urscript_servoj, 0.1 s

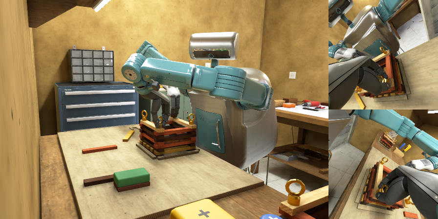R joints 152 28 -108 133 101 -37 37, 368 11 141, 0 0 -100, 35 94 0, 11, tips 15 33 124, 21 59 125, 4 59 124. L joints 121 29 -92 75 138 -107 -101, 506 151 139, -1 -1 -100, 91 42 -1, 11, tips 15 -35 124, 21 -60 125, 4 -61 124. Torso joints 133. Base. Camera 878 891 338, -46 -87 -18, -89 46 1
servoj([2.6577, 0.4957, -1.8780, 2.3251, 1.7596, -0.6478, 0.6506]) # right
rq_move(227) # right
set_thumb([0.015, 0.033, 0.124]) # right
set_index([0.021, 0.059, 0.125]) # right
set_middle([0.004, 0.059, 0.124]) # right
servoj([2.1170, 0.5094, -1.6078, 1.3150, 2.4000, -1.8677, -1.7590]) # left
rq_move(226) # left
set_thumb([0.015, -0.035, 0.124]) # left
set_index([0.021, -0.060, 0.125]) # left
set_middle([0.004, -0.061, 0.124]) # left
set_torso([0.133])
set_base([0.000, 0.000, 0.0000])

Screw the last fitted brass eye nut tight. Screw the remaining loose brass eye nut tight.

servoj([2.6324, 0.5054, -1.8591, 2.3139, 1.7811, -0.6618, 0.5975]) # right
rq_move(225) # right
set_thumb([0.015, 0.034, 0.123]) # right
set_index([0.021, 0.060, 0.125]) # right
set_middle([0.004, 0.060, 0.124]) # right
servoj([2.1179, 0.5155, -1.6084, 1.3197, 2.3984, -1.8528, -1.7284]) # left
rq_move(223) # left
set_thumb([0.015, -0.035, 0.123]) # left
set_index([0.021, -0.062, 0.125]) # left
set_middle([0.004, -0.063, 0.124]) # left
set_base([0.000, 0.000, -0.0004])
